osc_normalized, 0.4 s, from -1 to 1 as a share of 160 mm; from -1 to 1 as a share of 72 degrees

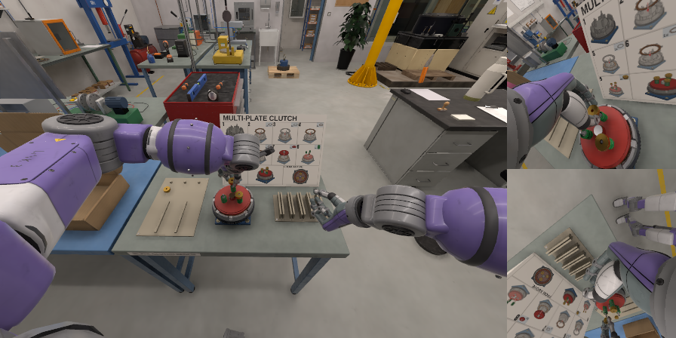R 410 -91 1021, 75 57 -33, -36 -6 -93, 14, tips 14 23 124, 24 50 125, 7 52 125, -10 43 56. L 443 184 999, 0 0 -100, -60 -80 0, 19, tips 16 -30 124, 24 -64 125, 6 -64 125, -10 -42 56. Base. Head 14 45. Camera 82 19 1437, 69 17 -70, 24 -97 0

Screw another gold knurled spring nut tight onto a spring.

[0.000, 0.000, 0.000, 0.000, 0.000, 0.000, 0.72, 0.000, 0.000, 0.000, 0.000, 0.000, 0.000, 0.000, 0.000, 0.000, 0.000, 0.000, 0.000, -0.004, 0.000, -0.050, 0.000, 0.001, 0.008, 0.91, 0.000, 0.000, 0.000, 0.000, 0.000, 0.000, 0.000, 0.000, 0.000, 0.000, 0.000, 0.000, 0.000, 0.000, 0.000, 0.000, 0.000]
